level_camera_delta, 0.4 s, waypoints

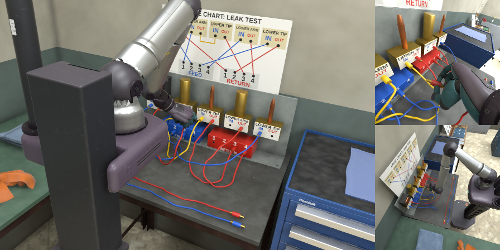R 24 642 1210, 11 91 39, 98 -5 -17, 3, tips 18 34 106, 19 58 108, 7 45 62, -10 43 56, -22 42 51. Base. Camera 802, 2 47 88, 100 -5 0

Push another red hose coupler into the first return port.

R602532510500533498497t502517490i504483489m500499501r500500500l501500500 B500500500
